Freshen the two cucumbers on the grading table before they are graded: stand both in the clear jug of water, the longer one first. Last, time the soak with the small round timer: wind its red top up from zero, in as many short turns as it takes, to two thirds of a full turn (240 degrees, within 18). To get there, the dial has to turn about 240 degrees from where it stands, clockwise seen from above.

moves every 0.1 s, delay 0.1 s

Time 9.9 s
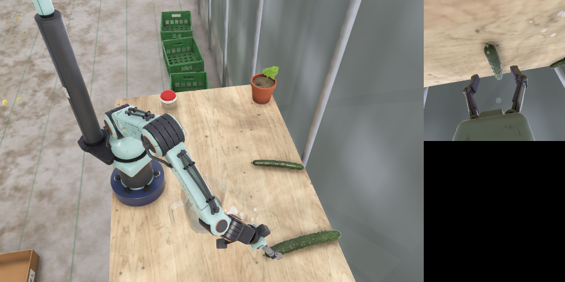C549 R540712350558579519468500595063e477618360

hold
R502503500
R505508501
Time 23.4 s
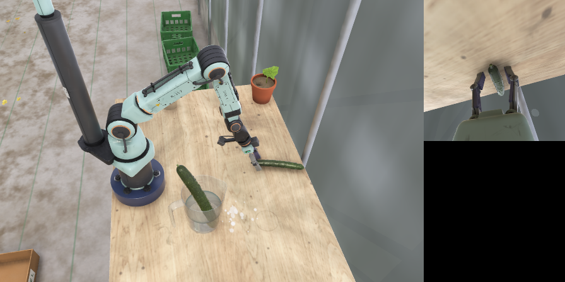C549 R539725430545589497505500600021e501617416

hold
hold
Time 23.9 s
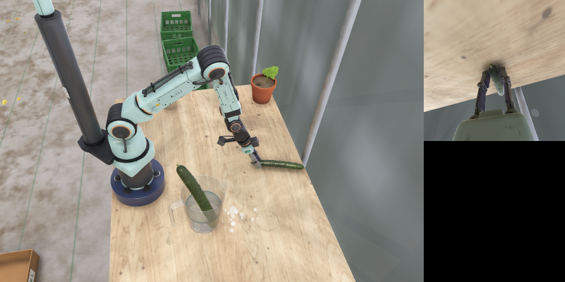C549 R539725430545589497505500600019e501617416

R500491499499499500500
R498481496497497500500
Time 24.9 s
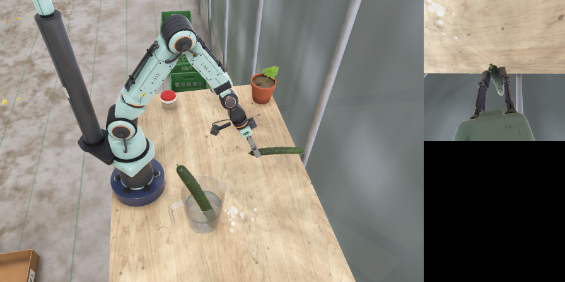C549 R533696419544587478481533593019e479596415

R489458479482487506500
R489460479482488508500
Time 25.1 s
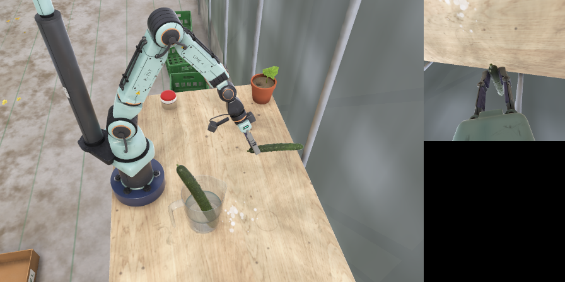C549 R530687414542586471470544585019e472593415

R489461479482489509500
R489463479483489509500
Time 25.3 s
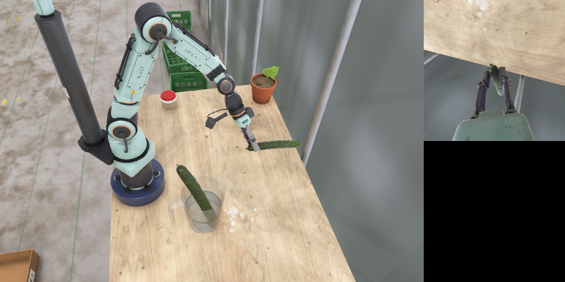C549 R529682411540585466464549579019e467590414

R489465479483488510500
R489467479484488511500
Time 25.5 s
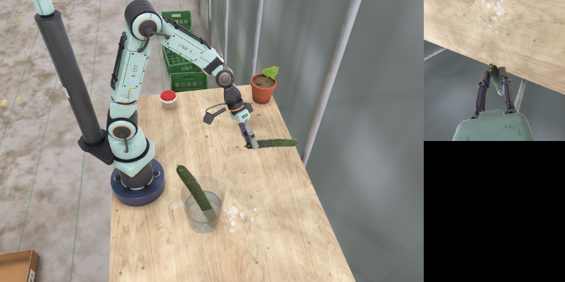C549 R527675407538583460455555571019e462588414

R489469480484489512500
R489471480484489512500
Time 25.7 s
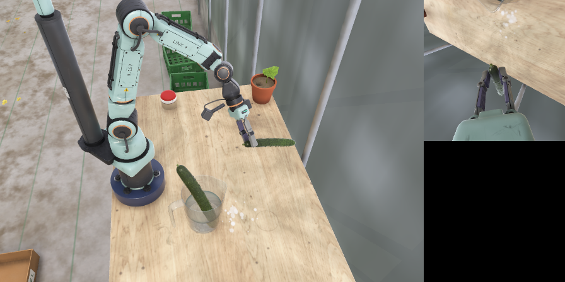C549 R525670404535582454446558562019e459587413

R489473480484490513500
R489475480485490514500
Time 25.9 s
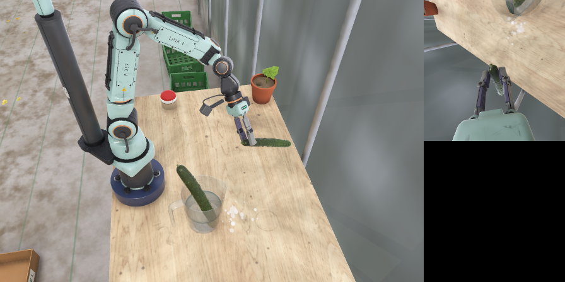C549 R523665400532580449438559552019e456587413

R489477479486490515500
R489479479487490516500
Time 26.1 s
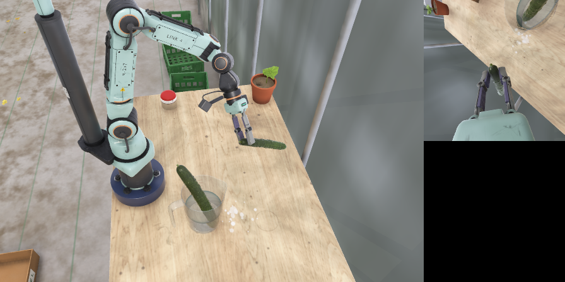C549 R521660396527577443428556541019e455587413

R489481479487490516500
R489483480487491517500
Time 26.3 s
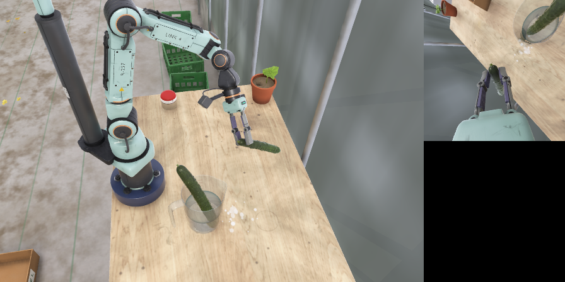C549 R519657393524576439422553535019e454586413

R489485481488491517500
R490487481488491518500
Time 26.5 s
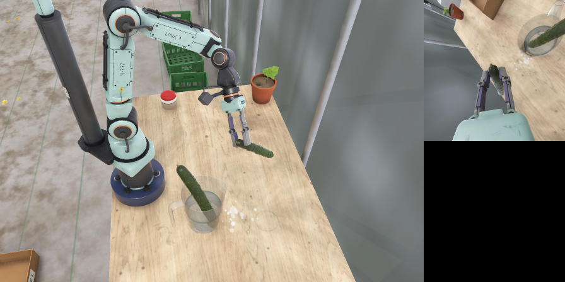C549 R517654389520573435415546526019e454587413

R489489480489492518500
R489491480490492519500
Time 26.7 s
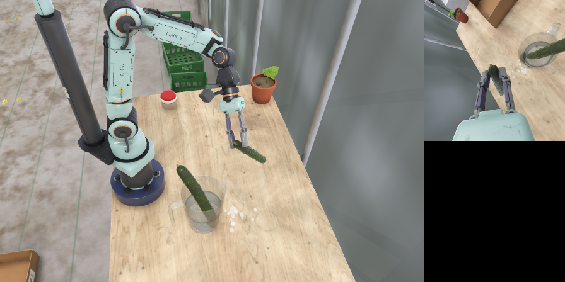C549 R515652386515571431410538519019e455587413

R489493480491492519500
R490495481492493520500
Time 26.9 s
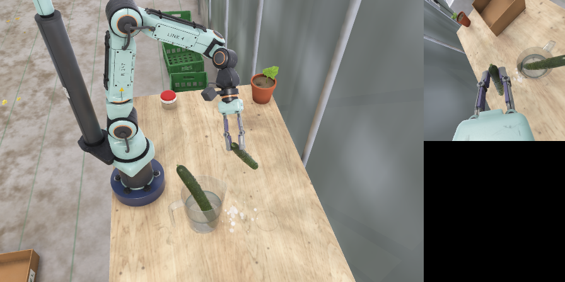C549 R513651382511568428405528513019e455587413

R490496481492493520500
R489498481493493521500
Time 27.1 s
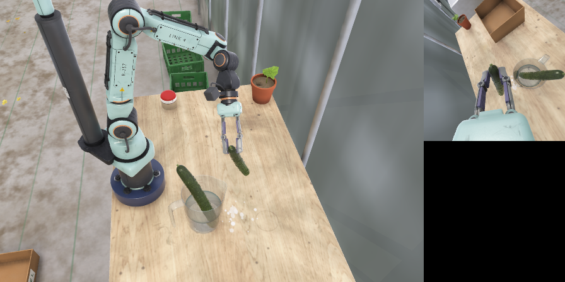C549 R512650379505566425402517508019e457587413

R489499480493493521500
R489502480494494521500
